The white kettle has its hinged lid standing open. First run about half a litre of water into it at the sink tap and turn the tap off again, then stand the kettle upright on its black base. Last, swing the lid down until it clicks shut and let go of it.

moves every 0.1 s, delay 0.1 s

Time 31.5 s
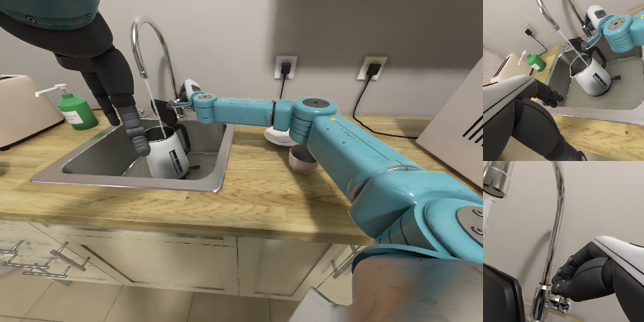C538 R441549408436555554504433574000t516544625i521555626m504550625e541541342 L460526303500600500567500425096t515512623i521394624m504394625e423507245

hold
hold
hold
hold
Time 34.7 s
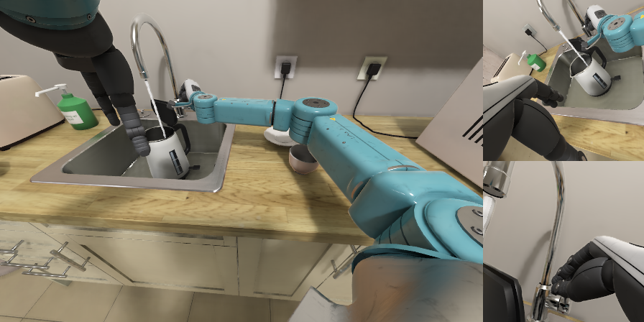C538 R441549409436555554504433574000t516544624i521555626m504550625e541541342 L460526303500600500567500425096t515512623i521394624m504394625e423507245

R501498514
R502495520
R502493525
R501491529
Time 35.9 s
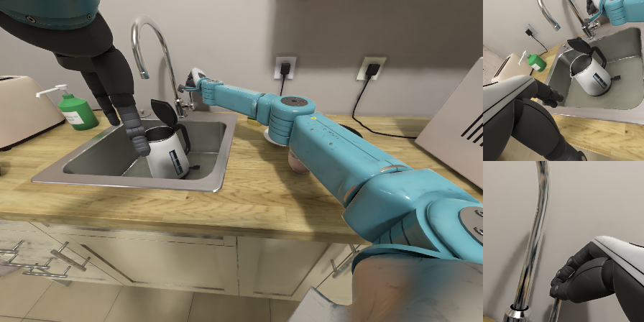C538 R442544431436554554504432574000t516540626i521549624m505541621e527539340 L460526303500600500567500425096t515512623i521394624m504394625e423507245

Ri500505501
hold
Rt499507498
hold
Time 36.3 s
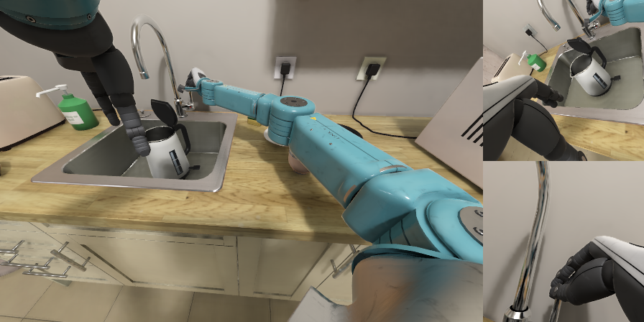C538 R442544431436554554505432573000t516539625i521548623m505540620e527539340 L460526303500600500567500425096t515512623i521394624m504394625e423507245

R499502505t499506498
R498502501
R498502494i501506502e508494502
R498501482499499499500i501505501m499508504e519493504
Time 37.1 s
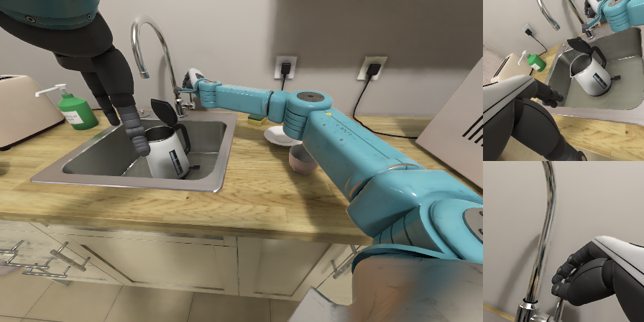C538 R443543419436556553502432574000t515543623i522556625m503551625e538537342 L460526303500600500567500425096t515512623i521394624m504394625e423507245

R511488449501492494500t500484500m501514500e536488500
R512487448501491493500t501491500e533485498
R512487447501491493500t501497500e531485496
R512488447501491493500i499500499e528487495
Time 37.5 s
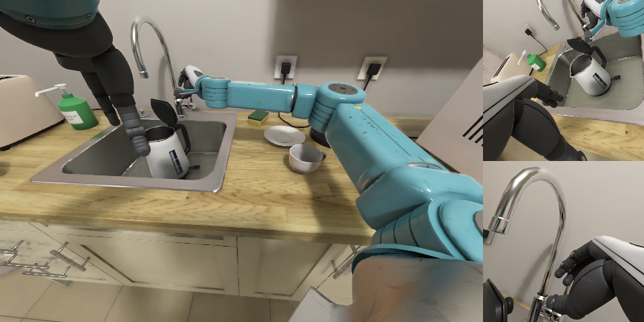C538 R448538398435560547489431572029t514524624i522569626m504568625e553532342 L460526303500600500567500425096t515512623i521394624m504394625e423507245

R512488448501491493500e525487494
R510491452501491492500t500501500
R507496458501491492500
R499506471501490492500
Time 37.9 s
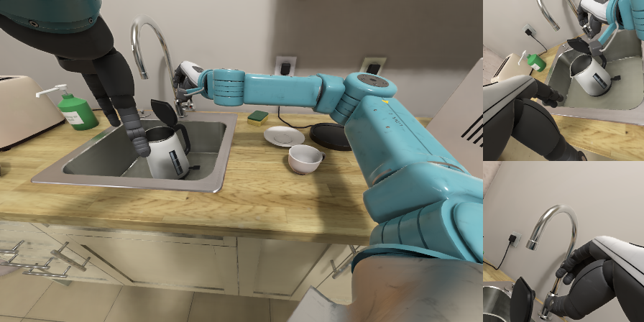C538 R452534376436565541473432568031t515524624i521569625m504569625e563528340 L460526303500600500567500425096t515512623i521394624m504394625e423507245

R491516485502489491500
R483526499502488491500
R478533507502488491500
R476536511502488490500e481502504
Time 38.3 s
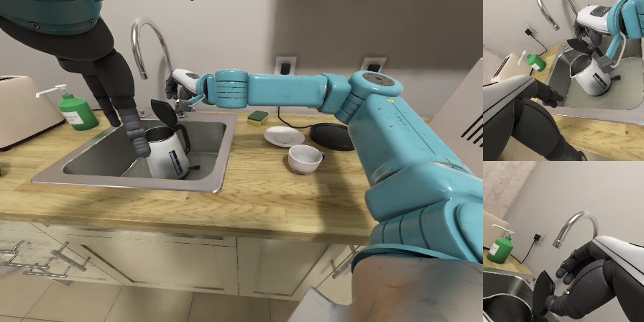C538 R450540368439572533455434560030t515524624i521569625m504569625e563528340 L460527303500600500567500425096t515512623i521394624m504394625e423508245

R476536512502488490500e479498503
R478533512502488491500
R480529510502490492500
R484524508502492494500
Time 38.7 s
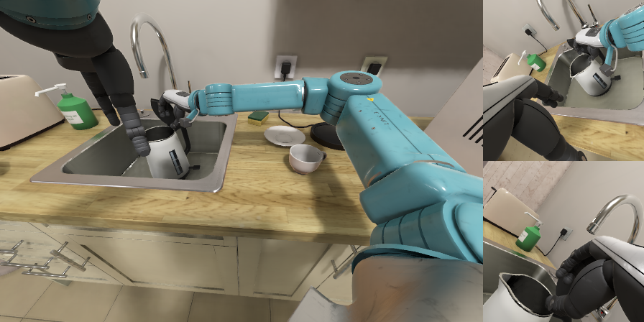C538 R440555372445580525436440548030t515524624i521569625m504569625e555527341 L460526303500600500567500425096t515512623i521394624m504394625e423507244

R488517506501494496500
R495508503
R499502501
hold
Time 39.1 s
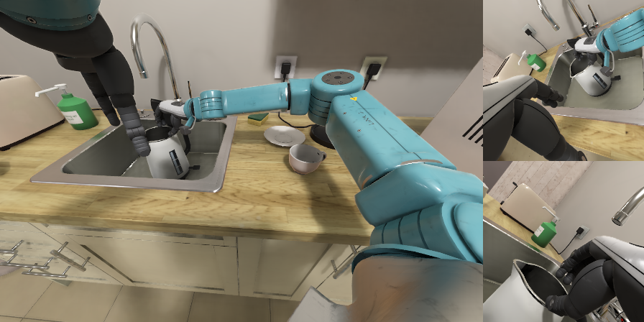C538 R435563375448583521428444541030t515524624i521569625m504569625e548527341 L460526303500600500567500425096t515512623i521394624m504394625e423507245

hold
R500500500
R500501500500500499500 L500497500
Re498497499 L501493499e502493498
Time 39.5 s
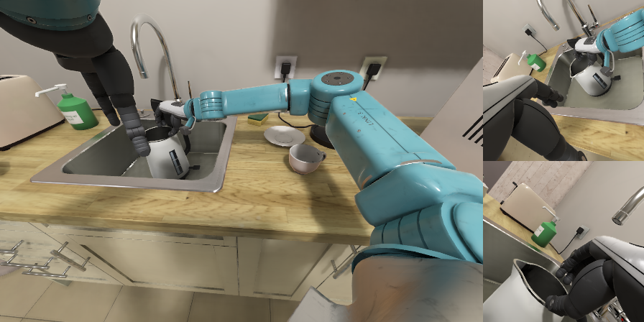C538 R435563375448583521428444541030t515524624i521569625m504569625e548527342 L460526303500600500567500425096t515512623i521394624m504394625e423507245

R500501500e498496498 L501489499e503489496
Re498496497 L501485499e503487496
Re498495496 L500483499e504486496
Re497495495 L500482500e504485496
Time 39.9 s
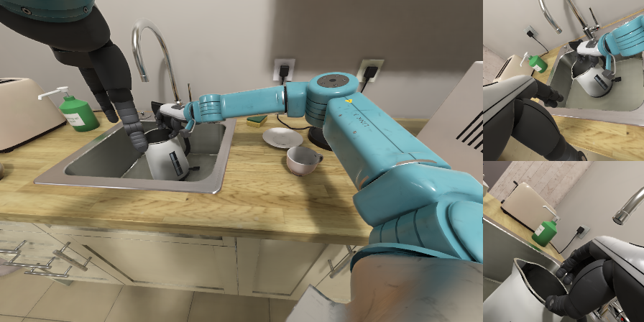C538 R434567376449583521428445541030t515524624i521569625m504569625e546529342 L459525304500600500567500425096t515512623i521394624m504394625e423507245

Re497496495 L500482500e505485497
Re497495495 L500482501e505485497
R500500500e497496495 L500484500e504487497
Re498497496 L499486501e503489498
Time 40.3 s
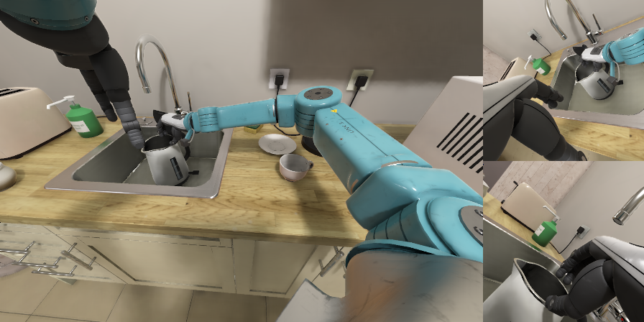C538 R431576380449583521428445541030t515524624i521569625m504569625e542536343 L456526308500600500567500425096t515512623i521394624m504394625e422509247

R500499500e499497497 L499489501e503491498
Re499498498 L499494501
hold
hold
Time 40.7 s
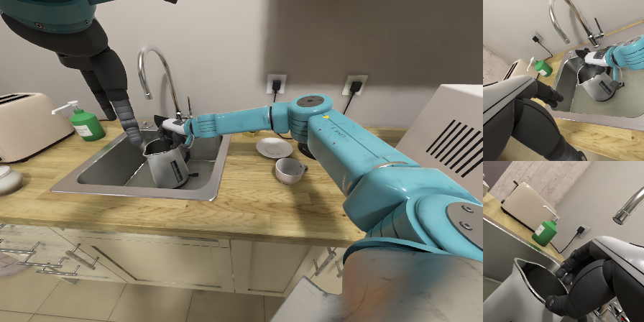C538 R429581382449583521428445541030t515524624i521569625m504569625e540540344 L454527310500600500567500425096t515512623i521394624m504394625e422511248

L500500500
hold
hold
R500504500499500499500
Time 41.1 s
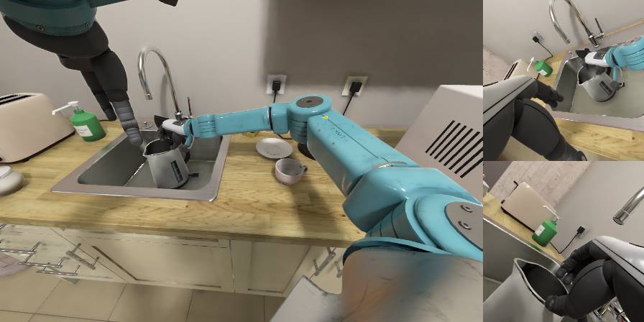C538 R429582382449583521428445541030t515524624i521569625m504569625e540540344 L454527310500600500567500425096t515512623i521394624m504394625e422511248

R500510500498500497500
R500516500498500495500
R501520500497500494500
R501523500497499494500
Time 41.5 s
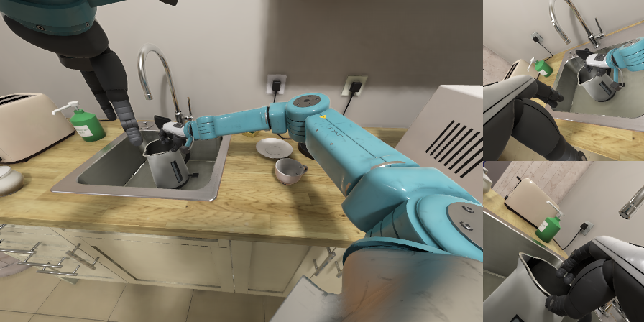C538 R429586382452586520426449543030t515524624i521569625m504569625e538539344 L454527310500600500567500425096t515512623i521394624m504394625e422511248

R502524500497499494500
R501522499498500495500
R501518499498500497500
R501515499499500498500
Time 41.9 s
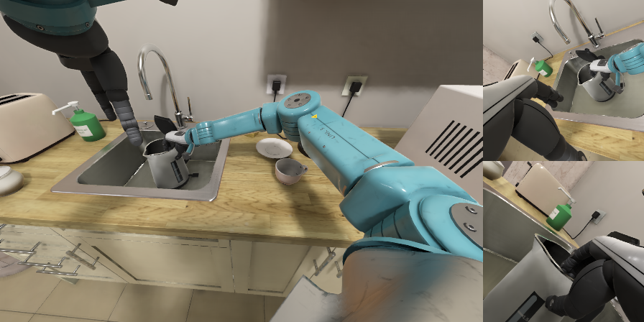C538 R430595381459590516421457544030t515524624i521569625m504569625e534539343 L454527310500600500567500425096t515512623i521394624m504394625e422511248

R501510500
R501505500500500499500
hold
hold
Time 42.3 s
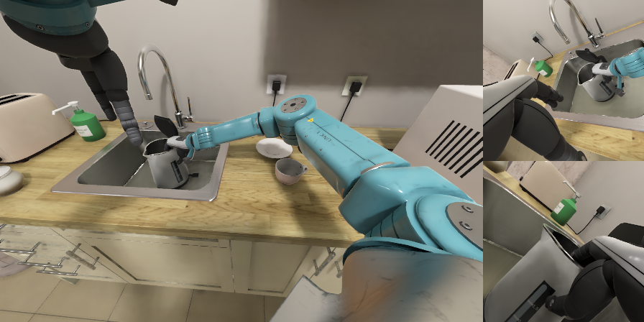C538 R430600381461591515420459544030t515524624i521569625m504569625e532540343 L454527310500600500567500425096t515512623i521394624m504394625e422511248

Rt500503500i500498500m500497500
Rt500505500i500496500m500495500
Rt500505500m500495500
Rt500505500i500496500m500495500
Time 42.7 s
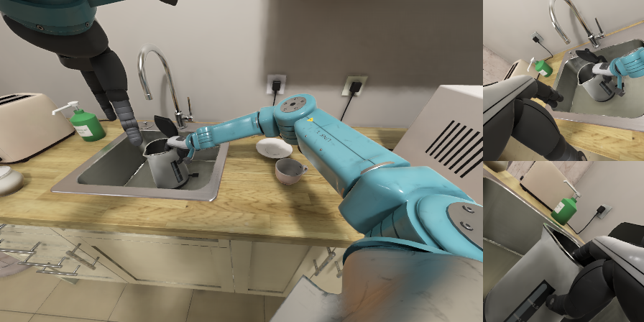C538 R430600381461591515420459544025t515527624i521567625m504567625e532540343 L454527310500600500567500425096t515512623i521394624m504394625e422511248

Rt500504500i500496500m500495500
Rt500504500i500496500m500495500
Rt500504500i500496500m500495500
Rt500504500i500501500m500495500
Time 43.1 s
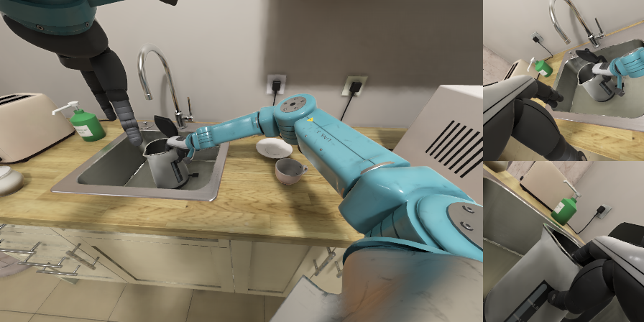C538 R430600381461591515420459544014t515532624i521563625m504560625e532540343 L454527310500600500567500425096t515512623i521394624m504394625e422511248

R500500500t500504500i500502500m500495500
Rt500505500m500495500
Rt500505500m500497500
Rt500503500m500500499
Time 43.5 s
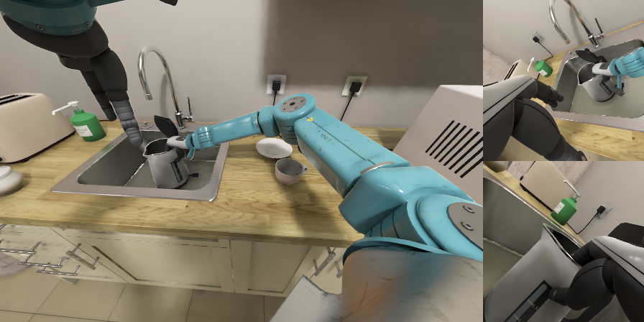C538 R430600381461591515420459544008t515537625i521564625m504555626e532540343 L454527310500600500567500425096t515512623i521394624m504394625e422511248

Rt501515494i499490497m501494496
Rt504529485i499480492m501488493
Rt506539476i499475488m501483491
Ri499482492
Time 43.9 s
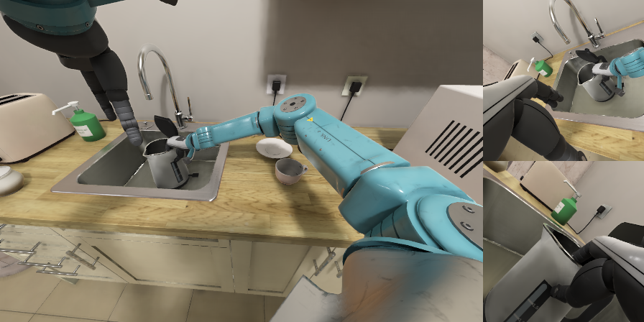C538 R430600381461591515420459544000t515541624i521557623m504555625e532540343 L454527310500600500567500425096t515512623i521394624m504394625e422511248

Rt506536478m501483491
hold
hold
hold
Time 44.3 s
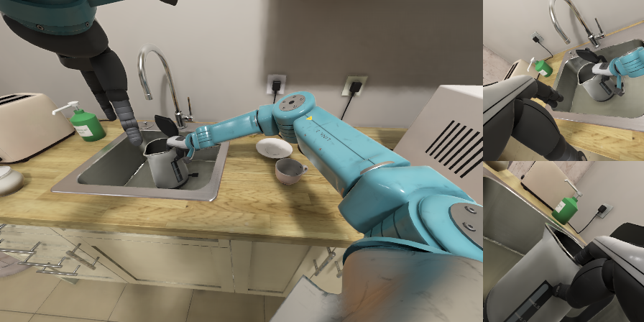C538 R430600381462592514420460544000t514542623i517556622m503555626e532539343 L454527310500600500567500425096t515512623i521394624m504394625e422511248

hold
hold
hold
hold
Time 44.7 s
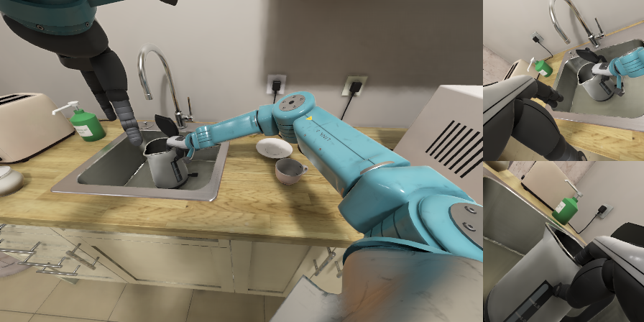C538 R430600381462591515420460544000t514542623i517556622m503555626e532539342 L454527310500600500567500425096t515512623i521394624m504394625e422511248

hold
R501497501
R501494501500500502500t507535479m503482489
R500489500500500504500
